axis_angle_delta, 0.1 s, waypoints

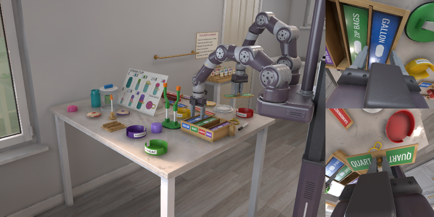R 355 -302 1068, 1 1 -100, -70 -72 -1, 17. L 517 -27 961, -1 0 -100, 96 -27 -1, 65. Base. Camera -141 1496 1555, 49 -82 -32, -86 -51 0

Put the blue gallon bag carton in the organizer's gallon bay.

right position: 0.0 0.0 0.0; rotation: -0.97 -0.24 0.02 0.1; gripper: 1.1
left position: -0.4 0.4 0.4; rotation: -0.26 -0.25 -0.93 0.5
base: 0.0 -0.1 0.0
